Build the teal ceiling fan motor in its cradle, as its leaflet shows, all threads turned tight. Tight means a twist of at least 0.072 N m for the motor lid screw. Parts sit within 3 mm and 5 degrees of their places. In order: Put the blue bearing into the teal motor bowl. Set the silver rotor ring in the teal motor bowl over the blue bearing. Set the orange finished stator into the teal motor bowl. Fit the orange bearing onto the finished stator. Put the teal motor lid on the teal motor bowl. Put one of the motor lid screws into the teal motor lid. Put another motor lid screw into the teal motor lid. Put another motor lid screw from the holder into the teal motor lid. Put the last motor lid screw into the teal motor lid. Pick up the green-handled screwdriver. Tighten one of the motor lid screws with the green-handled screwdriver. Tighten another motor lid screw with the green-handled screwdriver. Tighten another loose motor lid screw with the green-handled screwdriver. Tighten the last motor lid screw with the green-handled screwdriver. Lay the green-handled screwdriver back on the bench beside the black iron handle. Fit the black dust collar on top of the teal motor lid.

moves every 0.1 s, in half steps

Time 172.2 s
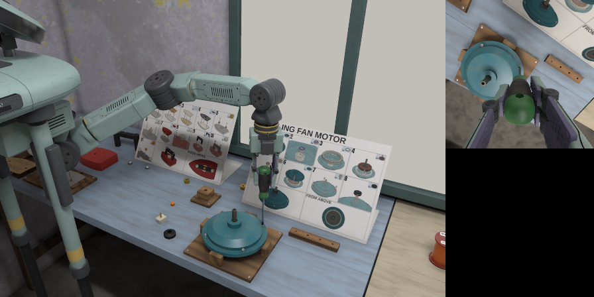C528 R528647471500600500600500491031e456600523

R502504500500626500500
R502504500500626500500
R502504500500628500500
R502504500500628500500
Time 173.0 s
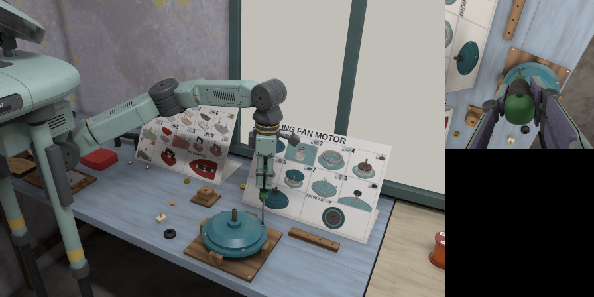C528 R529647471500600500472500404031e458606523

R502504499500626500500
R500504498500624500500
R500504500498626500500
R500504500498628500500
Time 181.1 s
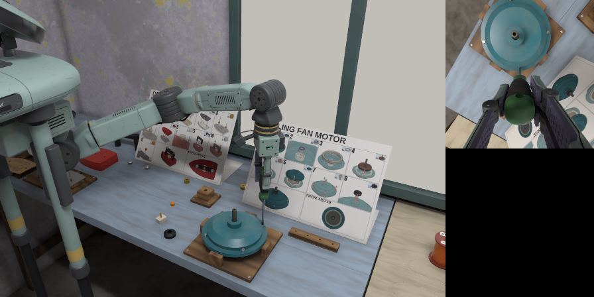C528 R529647471500600500489500599031e460612523

hold
R500504500498520501500
R500504502498538501500
R500504500498548500500
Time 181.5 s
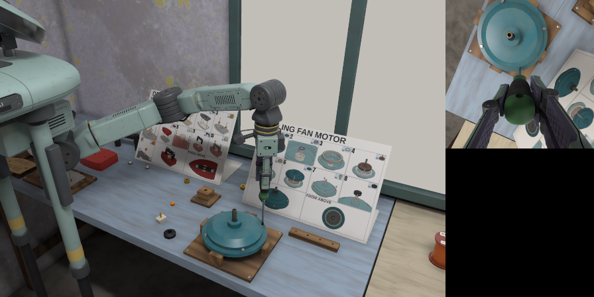C528 R529647471500600500505500600031e460612524

R500504500500546500500
R500504500500530500500
hold
hold
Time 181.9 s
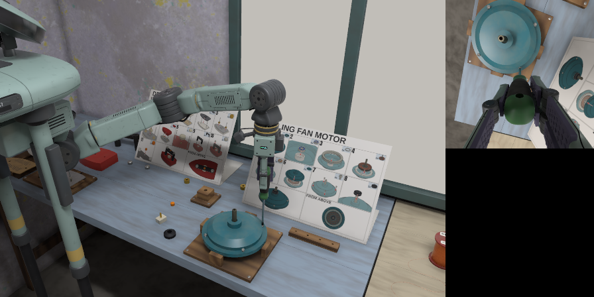C528 R528647471500600500521500598031e460612524

hold
R500504500500518502500
R500504500500534502500
R500504500500542502500
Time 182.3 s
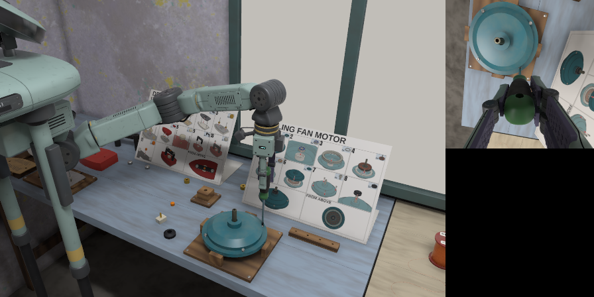C528 R528647471500600500535500594031e460612524

R500504500498540500500
R500504500498526500500
hold
R500504500500506502500
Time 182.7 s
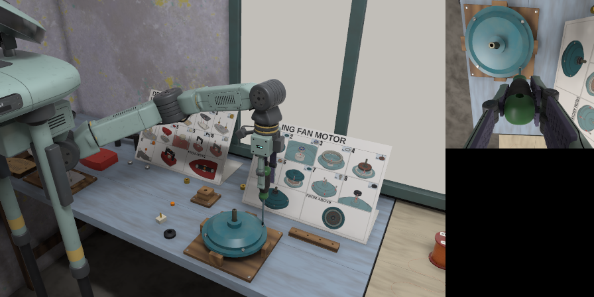C528 R528647471500600500547500588031e460613524

hold
hold
R500502500500496500500
R500498500500490500500
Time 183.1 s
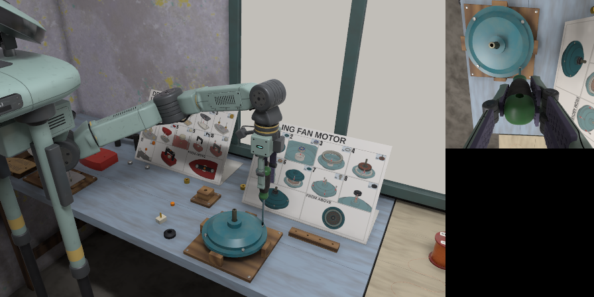C528 R528647471500600500546500589031e460613524

R500482500500488502500
R500462500500490500500
R497450495500474500500
R494454492500450500500
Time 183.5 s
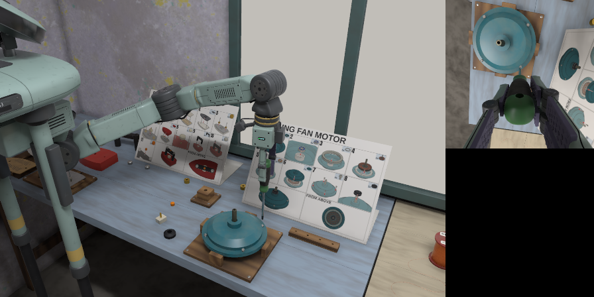C528 R528640470500600500531501595031e460609522

R493470486500420500500
R491488485500402500500
R488498482500390500500
R488500482500390500500
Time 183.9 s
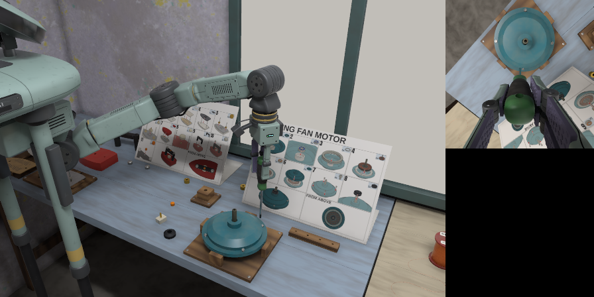C528 R526637467500600500463500593031e459606520

R488500481500388500500
R488500481500388502500
R488498481500390502500
R488498481500388500500e499496496
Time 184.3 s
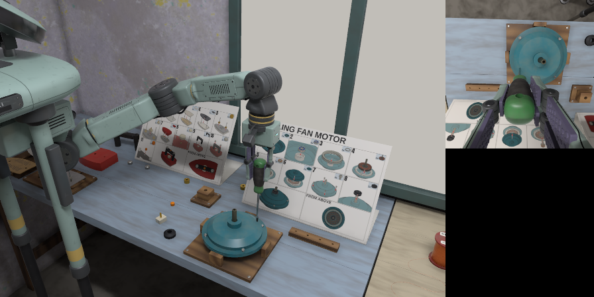C528 R524637463500600500409500541031e459604519

R488498481500386500500
R488500481500386500500
R488498481500388500500
R488498481500388500500
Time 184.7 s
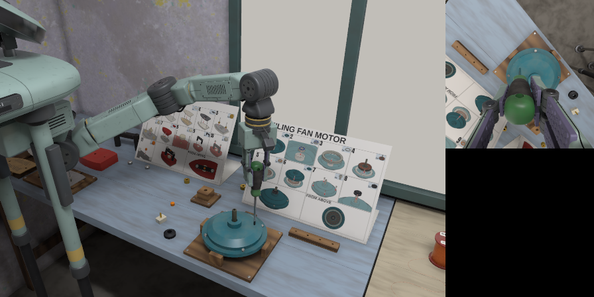C528 R521637459500600500407500463031e458603518

R488498481500388502500
R488498482500388502500
R488498482500388500500
R488498482500388500500
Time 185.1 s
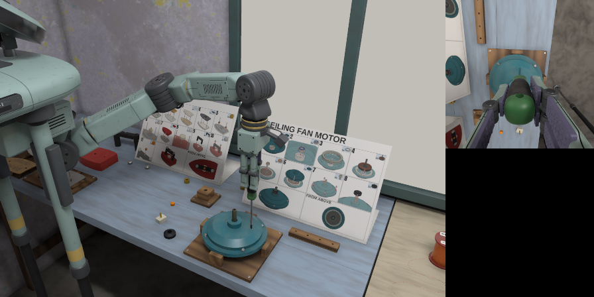C528 R519637455500600500460500408031e457599517

R490498481500388500500
R488500481500386500500
R488500482500388500500
R488498482500388502500e500496494
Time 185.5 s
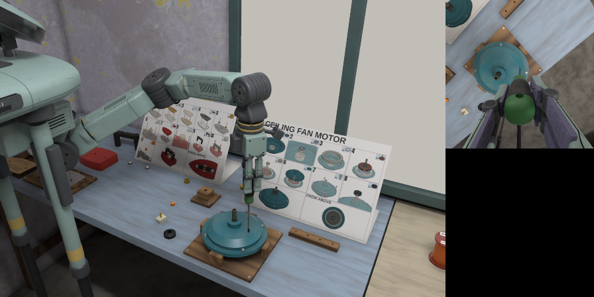C528 R517637452500600500538500408031e455596515

R490498483500390502500e502500490
R488500481500390500500e502498490
R488498481500386500500e502502492
R488496481500390500500e502500492
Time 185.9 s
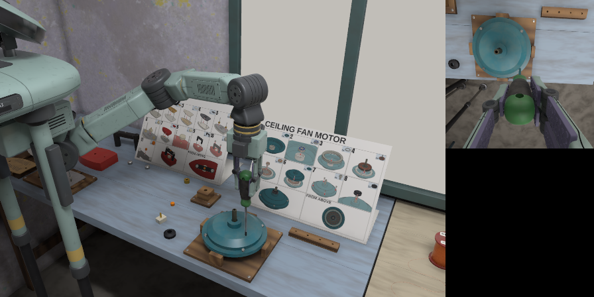C528 R514636448500600499592500461031e456596514

R490500483500400502500e498492491
R491500485500412502500
R492498490500436500500
R496498493500456500500
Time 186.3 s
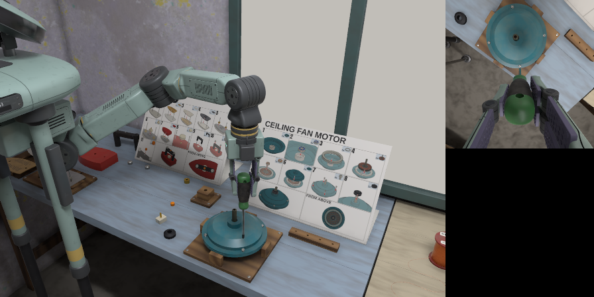C528 R513636445500600500599500516031e455594512

R497500495500478500500
hold
hold
hold
R502514500
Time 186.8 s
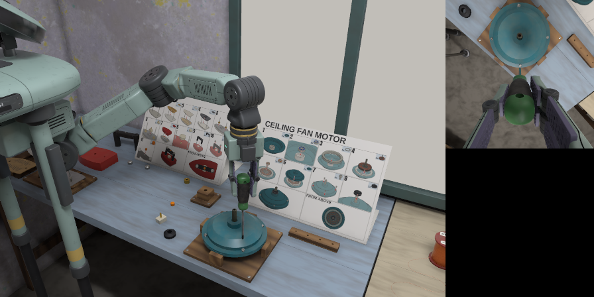C528 R513636445500600499598500522031e455593512

R502528500
R500536500
R500534500
R500526500
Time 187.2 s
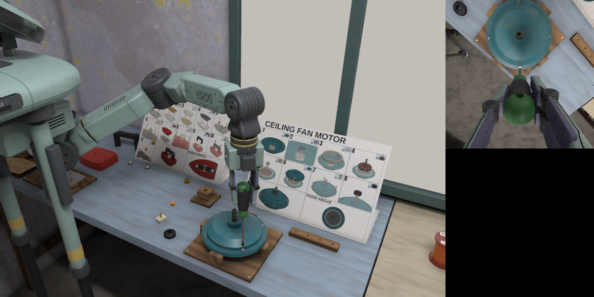C528 R513643445500600500598500522031e456595514

R500518500
R500514500
R500512500500508500500
R500508500500546500500
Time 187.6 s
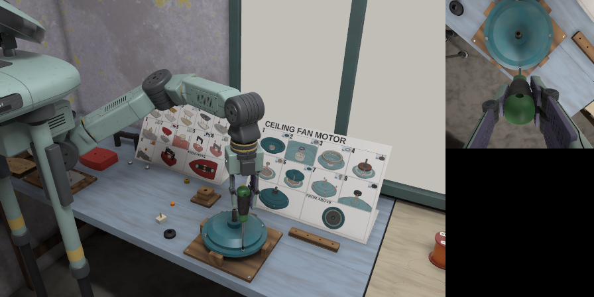C528 R513646445500600499598500517031e456596514

R500504500500590500500
R500504500500614500500
R500506500500618500500
R500506500500622500500
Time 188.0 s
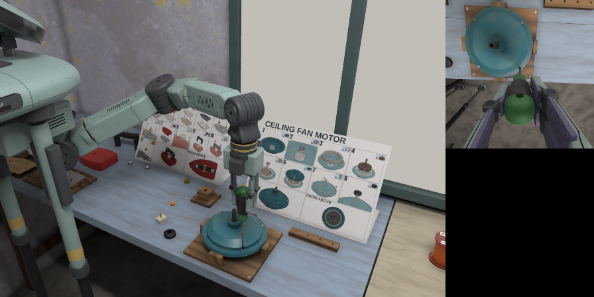C528 R513646445500600500582500443031e458600515

R500506500500620500500
R500502500500618502500
R500502500500620500500
R500502500500622500500
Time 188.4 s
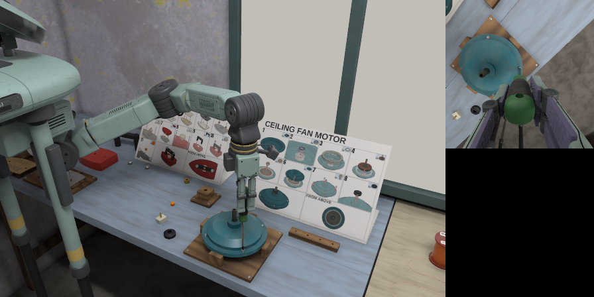C528 R513646445500600500513500401031e459604515

R500502500500620500500
R500502500500618502500
R500502500500620502500
R500502500500620500500
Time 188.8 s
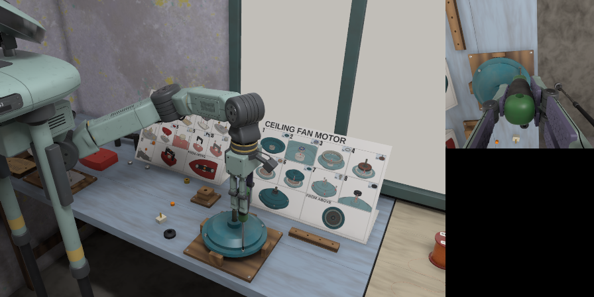C528 R513646445500600500435500424031e460607515

R500502500500618500500
R500502500500620500500
R500502500502618500500
R500502500502616500500
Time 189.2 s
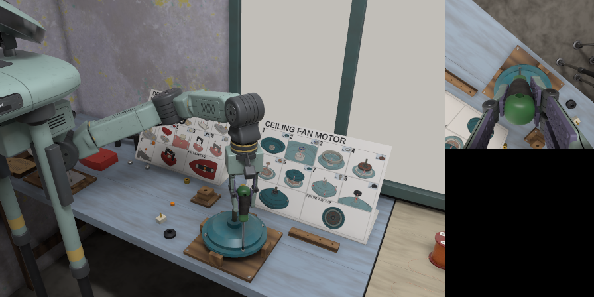C528 R513646444501600500400501497031e461610515

R500502500500618500500
R500502500500620502500e498498500
R500502500502620500500
R498502500502620500500
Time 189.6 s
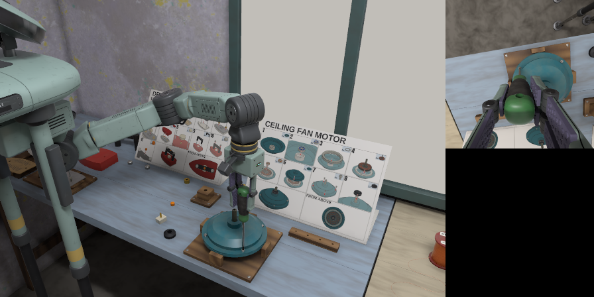C528 R513646444500600499431501573031e462610515

R500502500502618500500
R500502500500618500500e498494501
R500502500500610500500
R498502500500572500500
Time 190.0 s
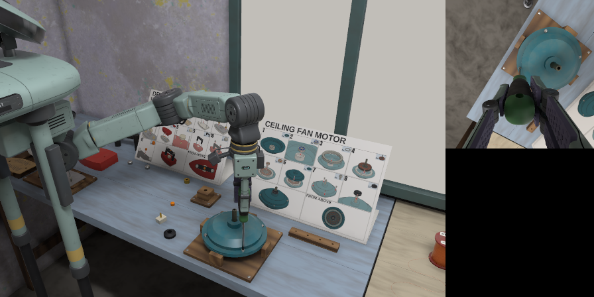C528 R513646445500600499502501600031e461610515

R500502500502530500500
hold
hold
R500496500
R500490500500492500500
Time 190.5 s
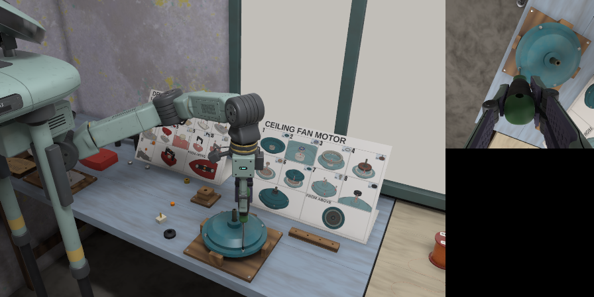C528 R513646444500600500508500600031e462610515

R500490500500452500500
R500494500500408500500
R500498498500382500500
R502498500500378500500
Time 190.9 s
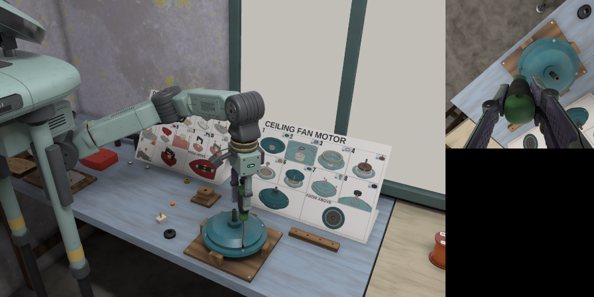C528 R513645444500600500456500590031e461608514

R502498500500376502500
R500500500500376502500
R500500500500374500500
R500500502500376500500
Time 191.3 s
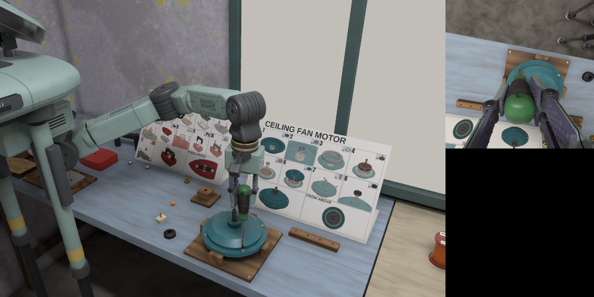C528 R513645444500600500403500525031e460605514

R500498502500374500500
R500500500500376500500e490474498
R500500500502374500500
R500498500500376500500
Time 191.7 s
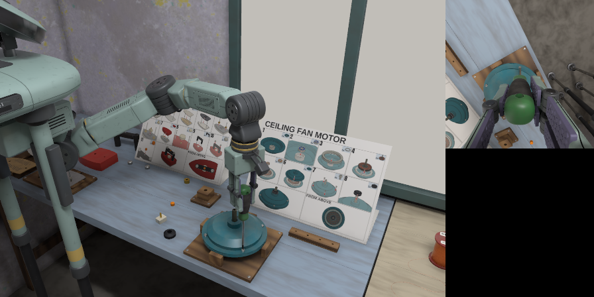C528 R513645444500600500420500440031e458600514

R500498502500378500500e498496501
R500500502500376500500
R500500500500374500500e502502500
R498498500500374500500e504504499
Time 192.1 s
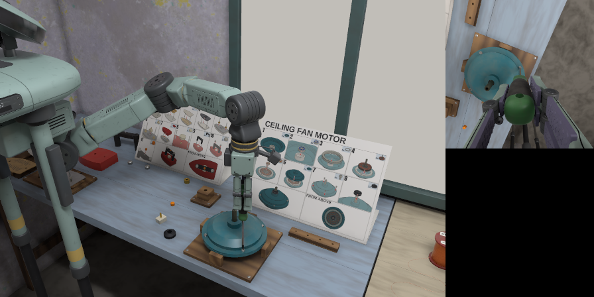C528 R513645445500600500493500400031e457599514

R498500500500374500500
R500502500500374500500e500500500
R500498500500374500500e500500498
R500500500500376502500
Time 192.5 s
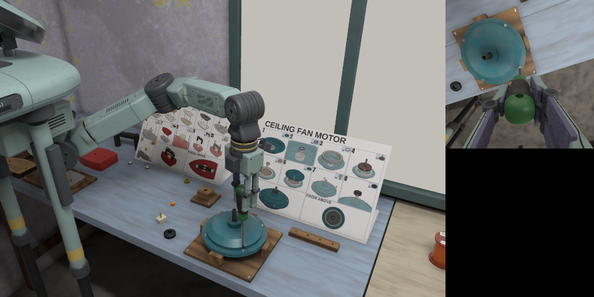C528 R513645445500600500573500431031e457599514

R500500500500374500500e500500500
R498500500500384500500
R498506500500424500500e504504499
R500510500500476502500
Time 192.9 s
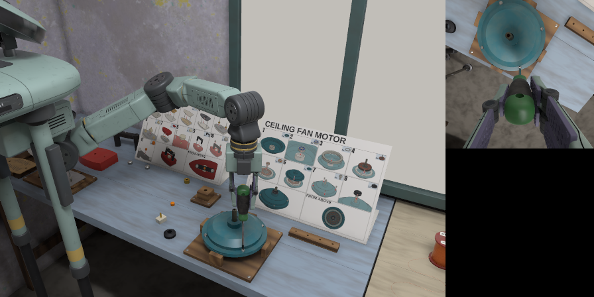C528 R513645445500600500600500500031e457599515

R500510500500542500500
R500504500500594500500
R500502500500620500500
R500502500500624502500
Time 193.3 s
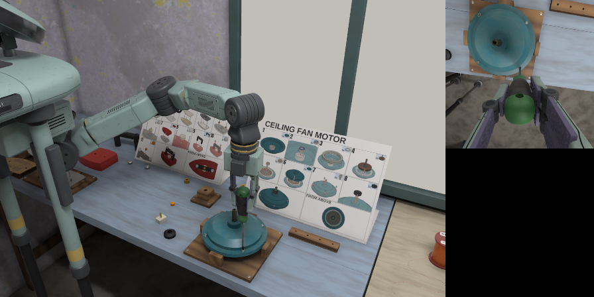C528 R513646445500600500588500452031e458602515

R500502500500628500500
R500502500500626500500
R500502500500626502500e504512501
R502502500500622502500
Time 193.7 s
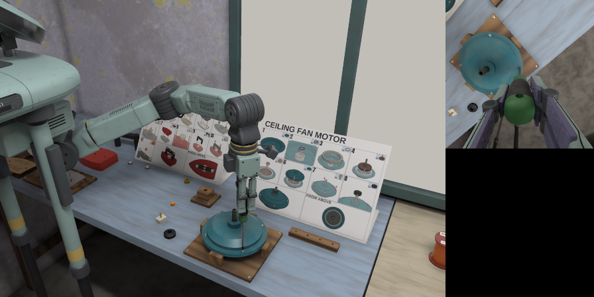C528 R513646445500600500519500402031e460605515

R500502500500626502500
R500502500500626502500
R500502500500626502500
R500502500500626502500
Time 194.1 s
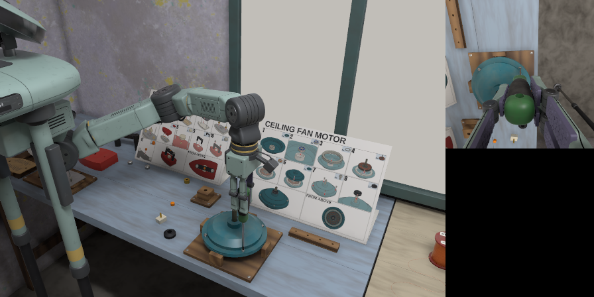C528 R513646444500600500437500423031e461608515

R500502500500626502500
R500502500500626500500
R500502500500626500500
R500502500500624502500
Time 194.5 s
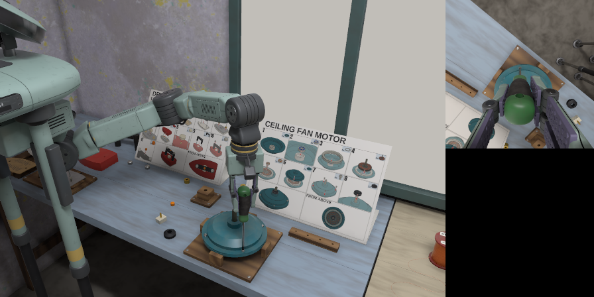C528 R513646444500600500400500499031e462610515

R500502500500626502500e498496500
R498502500500624500500
R498502500500626500500
R500502500500622500500
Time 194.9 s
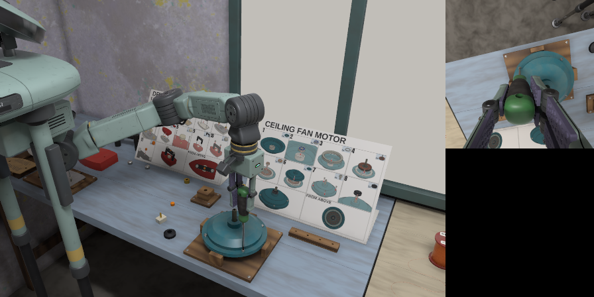C528 R513646444500600500436501576031e462611515

R500502500500624500500e500500500
R498502500500618500500e496486501
R498502500500576500500
R500502500502532500500
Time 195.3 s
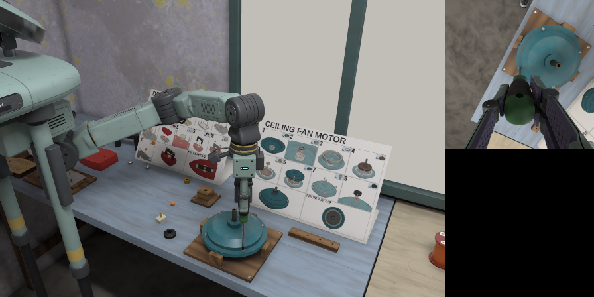C528 R513646444500600500505500600031e461609515

hold
hold
R500496500500500502500
R500490500500492502500
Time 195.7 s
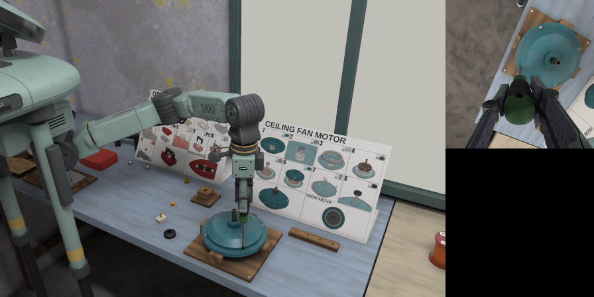C528 R513646444500600500508500600031e461609515

R500490500500452500500
R500494500500406500500
R502498500500382500500
R502498500500376500500
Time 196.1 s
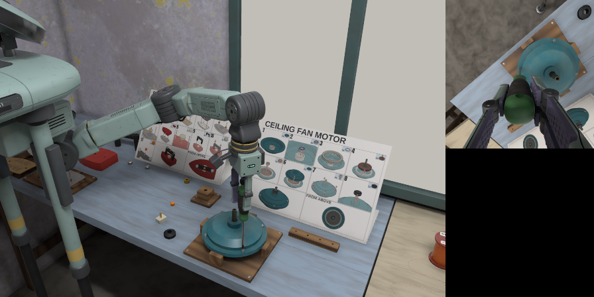C528 R513645444500600500456500590031e461607514

R500498500502376500500
R500500500500378500500
R500500502500374500500
R500500502500374500500
